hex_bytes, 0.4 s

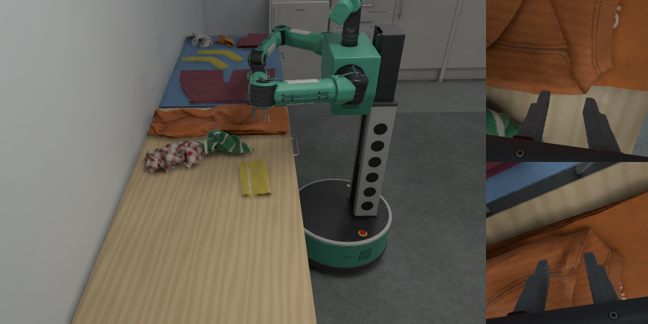R 51 1006 2104, 0 100 0, 98 0 -21, 39. L 52 1011 1868, 0 100 0, 100 0 -7, 38. Base. Camera 1896, -2 57 82, 100 3 0

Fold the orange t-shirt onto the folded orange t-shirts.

7F97F59918047FE5E0A558537F39717F6807789A82800800800
